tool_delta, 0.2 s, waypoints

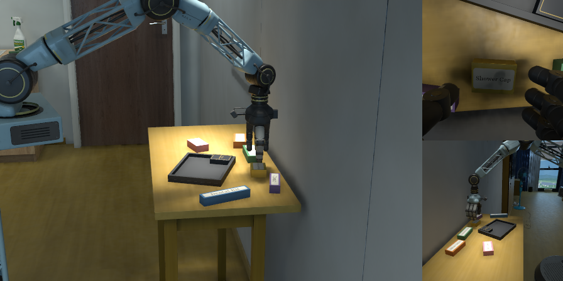R 169 689 1982, 0 100 -1, 2 1 100, 84, tips 0 -55 176, 30 52 178, 0 52 178, -30 52 178. Camera 780, 0 31 95, 100 0 0

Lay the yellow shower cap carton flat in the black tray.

R499502526500500499501t500500500i500500500m500500500r500500500
